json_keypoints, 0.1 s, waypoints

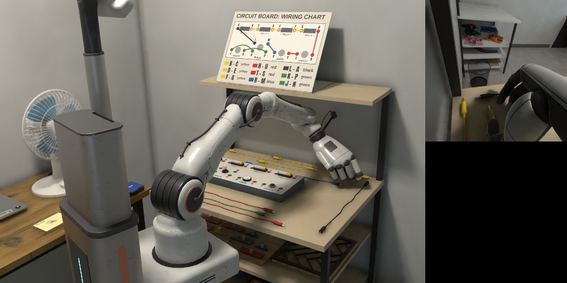R 835 0 769, 41 -13 -90, -29 -96 0, 21, tips 23 37 154, 24 96 156, 9 62 106, -14 57 94, -30 55 85. Camera -537 -967 1519, 56 75 -34, 79 -61 -5
{"arm": {"points": [786.1, 15.5, 876.9, 841.3, 19.5, 768.4, 829.4, -19.4, 768.6], "thumb": [23.4, 37.0, 154.3], "index": [23.8, 96.4, 156.3], "middle": [8.7, 61.8, 105.5], "ring": [-14.2, 56.8, 94.1], "little": [-30.5, 55.3, 84.8]}}

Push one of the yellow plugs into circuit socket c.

{"arm": {"points": [793.6, 10.4, 857.4, 849.2, 15.6, 749.2, 837.8, -24.2, 749.4], "thumb": [23.4, 36.4, 154.3], "index": [23.3, 96.5, 156.2], "middle": [8.5, 61.6, 104.5], "ring": [-14.4, 56.9, 93.5], "little": [-30.3, 55.2, 84.9]}}
